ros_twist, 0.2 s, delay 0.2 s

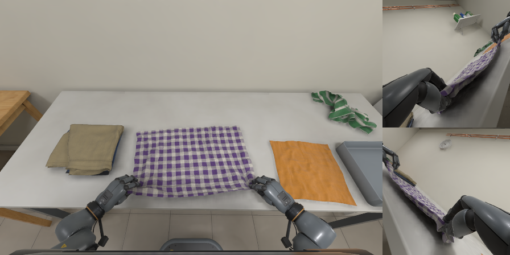R 350 -249 843, 55 38 -74, 61 43 67, 0, tips 14 43 123, 24 50 125, 6 52 126, -13 48 121. L 352 222 842, 54 -38 -76, -60 46 -65, 0, tips 17 -44 122, 24 -57 125, 6 -56 124, -13 -50 121. Base. Head 0 52. Camera 126 0 1504, 62 0 -78, 0 -100 0

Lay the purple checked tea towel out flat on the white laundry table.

right_twist: {linear: {x: -0.010, y: -0.001, z: -0.006}, angular: {x: 0.00, y: 0.00, z: -0.13}}
right_gripper: {position: 0.000}
right_thumb: {thumb_x: 0.000, thumb_y: 0.000, thumb_z: 0.000}
right_index: {index_x: 0.000, index_y: 0.000, index_z: 0.000}
right_middle: {middle_x: 0.000, middle_y: 0.000, middle_z: 0.000}
right_ring: {ring_x: 0.000, ring_y: 0.000, ring_z: 0.000}
left_twist: {linear: {x: -0.005, y: 0.000, z: -0.006}, angular: {x: 0.00, y: -0.04, z: 0.00}}
left_gripper: {position: 0.000}
left_thumb: {thumb_x: 0.000, thumb_y: 0.000, thumb_z: 0.000}
left_index: {index_x: 0.000, index_y: 0.000, index_z: 0.000}
left_middle: {middle_x: 0.000, middle_y: 0.000, middle_z: 0.000}
left_ring: {ring_x: 0.000, ring_y: 0.000, ring_z: 0.000}
cmd_vel: {linear: {x: 0.000, y: 0.000}, angular: {z: 0.00}}
head: {pan: 0.00, tilt: 0.00}
